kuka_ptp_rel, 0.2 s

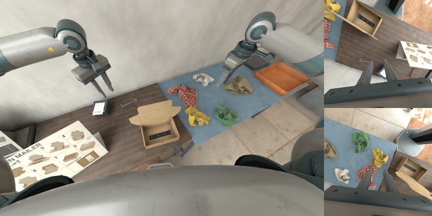R joints 75 64 -64 119 88 -102 21, 517 -367 400, 5 1 -100, -52 85 -2, 40. L joints 91 49 -84 122 -89 96 -57, 515 233 399, 5 2 -100, -77 64 -2, 38. Torso joints 901. Base. Head -6 57. Camera 121 -7 813, 54 -5 -84, -10 -100 0

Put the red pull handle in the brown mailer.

R: PTP_REL {A1 0.02, A2 0.04, A3 0.02, A4 0.09, A5 0.03, A6 -0.01, A7 0.05}
L: PTP_REL {A1 0.03, A2 0.03, A3 0.02, A4 0.09, A5 0.02, A6 0.01, A7 0.06}
